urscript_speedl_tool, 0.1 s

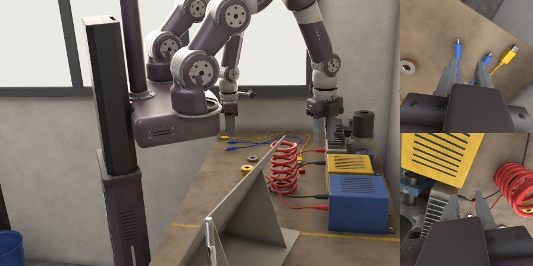R 335 511 1269, 0 100 -1, -94 0 -34, 30. L 74 599 1613, -1 100 0, -8 0 100, 32. Base. Camera 1450, -2 35 94, 100 7 0

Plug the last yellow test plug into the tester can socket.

speedl(in_tool([-0.241, -0.044, 0.018, -0.01, -0.03, 1.11]), a=5) # right
rq_move(175) # right
speedl(in_tool([0.005, 0.116, -0.035, 0.00, -0.02, 0.19]), a=5) # left
rq_move(167) # left
set_base([0.000, 0.000, 0.00])
